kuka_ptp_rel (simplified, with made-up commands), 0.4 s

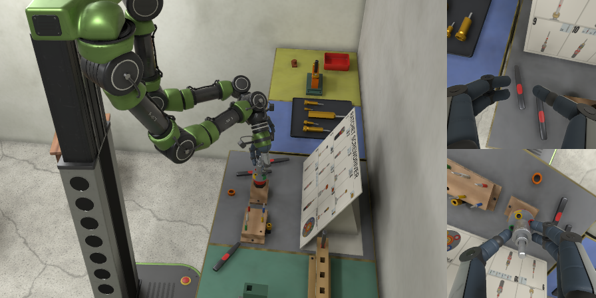R joints -45 21 73 -39 -106 -77, 474 85 1002, 0 0 -100, -43 90 0, 30, tips 0 -25 145, 12 23 147, -12 23 147. L joints 22 -7 98 50 -81 51, 522 280 983, 58 0 -82, 0 -100 0, 32, tips 0 25 130, 12 -24 131, -12 -24 131. Torso joints 832. Base. Camera 424 -1361 2223, -4 78 -62, 100 4 -2

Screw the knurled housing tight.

R: PTP_REL {A1 2.47, A2 -8.77, A3 12.03, A4 12.02, A5 28.42, A6 -44.63}
R: GRIP(33.7)
L: PTP_REL {A1 0.01, A2 0.10, A3 -0.15, A4 0.00, A5 0.00, A6 -0.02}
L: GRIP(31.9)
